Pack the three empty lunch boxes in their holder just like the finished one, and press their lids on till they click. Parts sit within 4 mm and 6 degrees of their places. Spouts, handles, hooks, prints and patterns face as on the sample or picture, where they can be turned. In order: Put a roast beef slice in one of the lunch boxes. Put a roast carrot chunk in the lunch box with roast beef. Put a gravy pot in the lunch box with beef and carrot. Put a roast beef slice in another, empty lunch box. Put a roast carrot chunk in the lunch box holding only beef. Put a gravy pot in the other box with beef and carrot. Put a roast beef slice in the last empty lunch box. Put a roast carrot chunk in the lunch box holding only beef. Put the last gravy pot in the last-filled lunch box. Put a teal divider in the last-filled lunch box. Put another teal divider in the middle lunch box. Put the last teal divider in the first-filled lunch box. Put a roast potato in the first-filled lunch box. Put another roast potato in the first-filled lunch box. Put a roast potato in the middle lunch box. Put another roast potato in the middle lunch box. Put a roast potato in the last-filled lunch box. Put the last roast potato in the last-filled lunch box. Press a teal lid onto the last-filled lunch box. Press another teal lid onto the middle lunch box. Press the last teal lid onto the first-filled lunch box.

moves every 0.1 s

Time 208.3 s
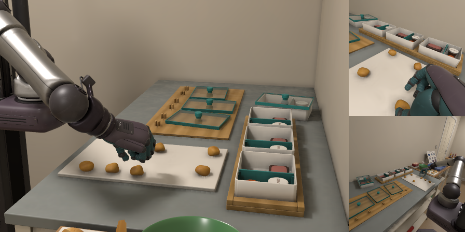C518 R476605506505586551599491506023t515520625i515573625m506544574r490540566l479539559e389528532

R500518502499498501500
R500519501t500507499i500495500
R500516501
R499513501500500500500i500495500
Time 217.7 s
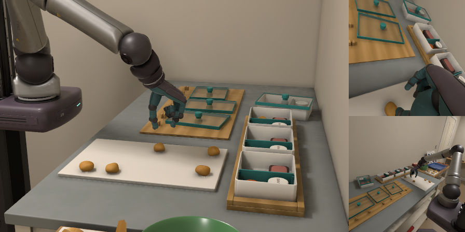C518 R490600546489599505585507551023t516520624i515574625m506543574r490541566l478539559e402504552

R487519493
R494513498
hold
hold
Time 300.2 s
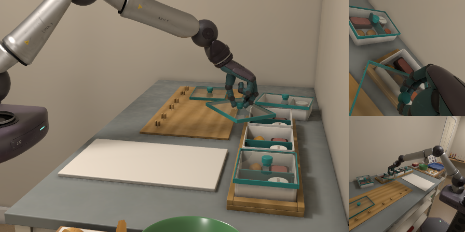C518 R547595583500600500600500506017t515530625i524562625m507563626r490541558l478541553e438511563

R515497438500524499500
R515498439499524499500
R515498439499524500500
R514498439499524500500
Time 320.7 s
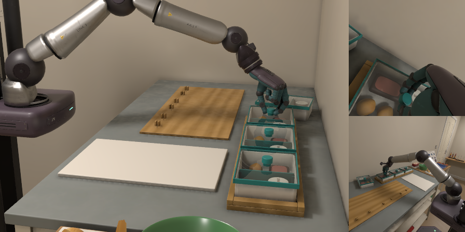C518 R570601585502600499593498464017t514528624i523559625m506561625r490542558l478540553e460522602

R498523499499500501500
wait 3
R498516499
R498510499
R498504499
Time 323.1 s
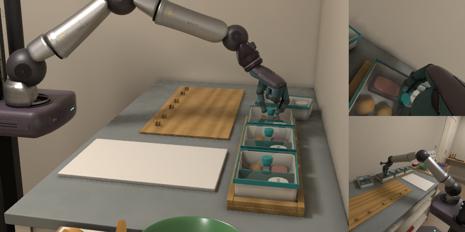C518 R570600585501600498593499464025t515525625i524564625m506566626r490542558l478540553e459521602

Rt500499500i500504500m500504500r500500502l500500502
Rt500501499r500498503l500500503
Rr500497504l500500503
Rm500500499r500498504l500500503
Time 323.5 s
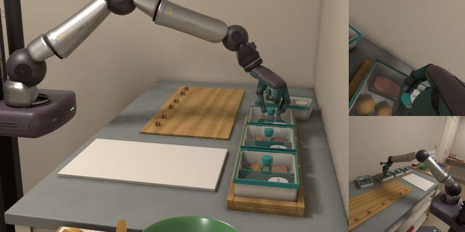C518 R570600585501600498593499464027t515525624i524567625m506568626r490540561l478540556e459521602

Rr500499503
Rr500500502
Rr500500502l500500501
Rr500501502l501499502
R498497500
R496489500
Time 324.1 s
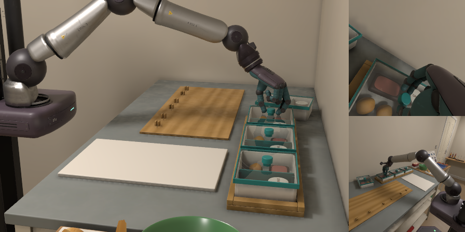C518 R570600585501600498593499464027t515526624i524567625m506568625r490540565l479540559e459521602

R494481500
R493476500
R494475500
R496472500
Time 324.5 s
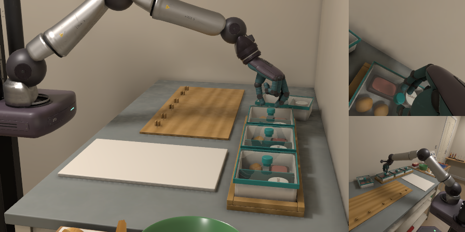C518 R568593585501600498593499464027t515526624i524567625m506568625r490540566l479539560e456517602

R498467500
R498468499
R498473499
R498483499
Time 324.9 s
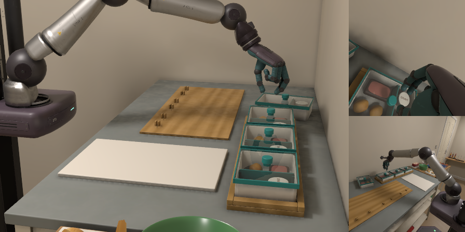C518 R568584585501600498593499464027t515526624i524567625m506568625r490540566l479539560e454514601

hold
hold
hold
hold
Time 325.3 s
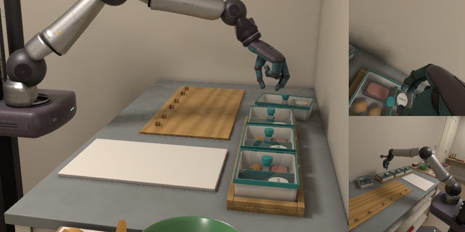C518 R568582585501600498593499464027t515526624i524567625m506568625r490540566l479539560e453514601

hold
hold
hold
hold
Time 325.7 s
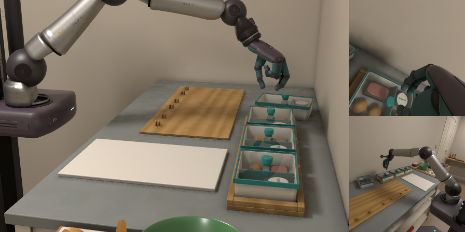C518 R568582585501600498593499464027t515526624i524567625m506568625r490540566l479539560e453514601

hold
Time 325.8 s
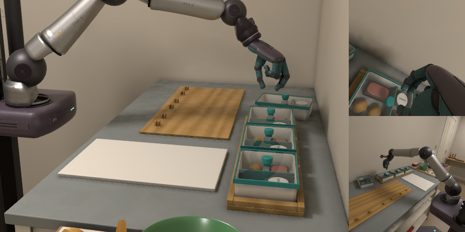C518 R568582585501600498593499464027t515526624i524567625m506568625r490540566l479539560e453514601

hold
R499499499
done
